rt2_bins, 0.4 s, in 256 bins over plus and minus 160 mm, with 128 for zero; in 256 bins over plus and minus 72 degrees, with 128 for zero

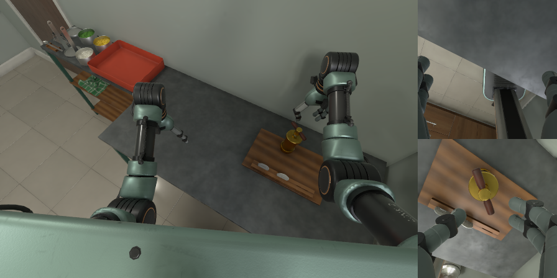R 597 -325 257, 1 -7 -100, 18 -98 7, 50, tips 0 -34 145, 12 33 147, -12 33 147. L 479 195 218, 0 0 -100, 0 -100 0, 126, tips 0 75 145, 12 -74 147, -12 -74 147. Base. Camera 121 5 862, 50 4 -87, 8 -100 0

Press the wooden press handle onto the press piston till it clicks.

1 128 128 128 128 128 128 155 128 128 128 128 128 128 128 128 128 128 128 128 128 128 128 0 128 128 128 128 128 128 128 128 128 128 128 128
